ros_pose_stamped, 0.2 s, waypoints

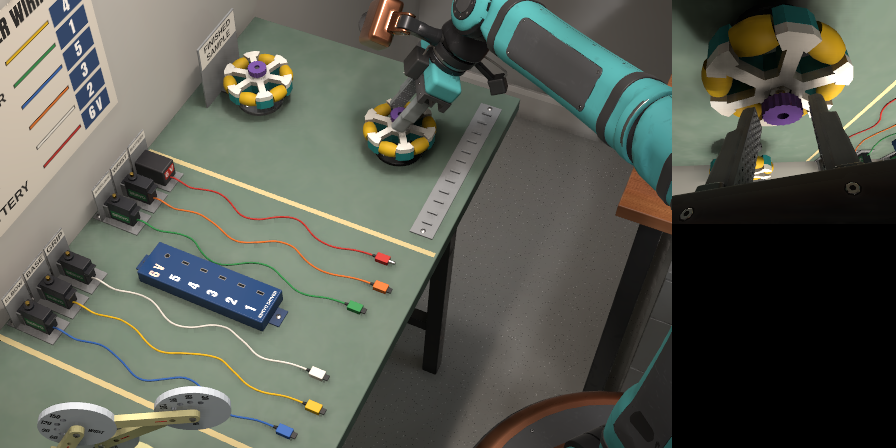R 583 -148 80, 40 33 -86, -64 77 0, 38. Camera -41 738 1164, 41 -47 -78, -78 -63 -2
pose: {position: {x: 0.5829, y: -0.1476, z: 0.0799}, orientation: {x: -0.327, y: 0.906, z: 0.091, w: 0.253}}
gripper: {position: 0.0383}

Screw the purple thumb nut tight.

pose: {position: {x: 0.5832, y: -0.1476, z: 0.0799}, orientation: {x: -0.376, y: 0.906, z: 0.075, w: 0.177}}
